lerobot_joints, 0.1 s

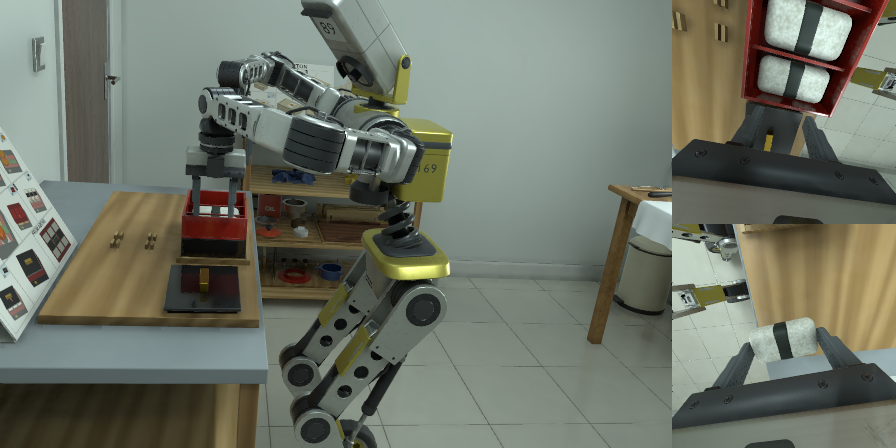R joints 116 52 -101 122 -72 90 -26, 356 -184 152, 0 0 -100, 100 7 0, 87. L joints 106 48 -95 113 -78 92 -28, 398 177 136, 0 0 -100, -100 4 0, 55. Torso joints 369. Base. Camera 439 1413 537, -22 -92 -32, -98 20 10
{"right_j1.pos": 115.6, "right_j2.pos": 51.8, "right_j3.pos": -101.0, "right_j4.pos": 121.7, "right_j5.pos": -72.1, "right_j6.pos": 89.9, "right_j7.pos": -25.6, "right_grip.pos": 79, "left_j1.pos": 106.2, "left_j2.pos": 47.8, "left_j3.pos": -95.4, "left_j4.pos": 112.9, "left_j5.pos": -77.6, "left_j6.pos": 91.8, "left_j7.pos": -27.7, "left_grip.pos": 50, "t1.pos": 369.1, "forward.pos": 0.0, "left.pos": 0.0, "turn_left.pos": 0.0}

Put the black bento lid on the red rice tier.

{"right_j1.pos": 115.4, "right_j2.pos": 41.1, "right_j3.pos": -99.6, "right_j4.pos": 116.8, "right_j5.pos": -70.0, "right_j6.pos": 88.3, "right_j7.pos": -18.2, "right_grip.pos": 78, "left_j1.pos": 105.8, "left_j2.pos": 55.3, "left_j3.pos": -97.9, "left_j4.pos": 112.4, "left_j5.pos": -79.6, "left_j6.pos": 91.3, "left_j7.pos": -35.5, "left_grip.pos": 32, "t1.pos": 368.2, "forward.pos": 0.0, "left.pos": 0.0, "turn_left.pos": 0.0}
